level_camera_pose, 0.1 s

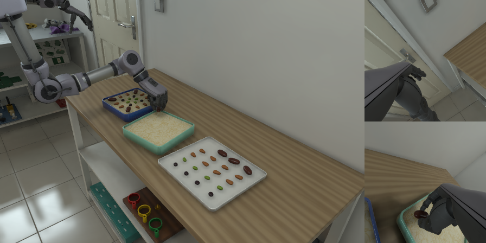R -95 540 1020, 0 100 0, 96 0 -27, 6, tips 15 31 124, 22 61 126, 5 43 68, -12 41 61, -27 39 55. L -574 363 1621, 0 100 0, -80 0 -60, 96, tips 15 12 123, 26 -105 124, 5 -106 125, -16 -106 122, -40 -102 103. Base. Camera 613, 0 51 86, 100 -1 0
R476635505500600500596500473006t500500500i500500500m500500500r500500500l500500500 L357591655500600500420500440096t500500500i500500500m500500500r500500500l500500500 B500500500

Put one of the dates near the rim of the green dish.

R476635505500600500596500474000t500504499i499496499m500500501r500500501
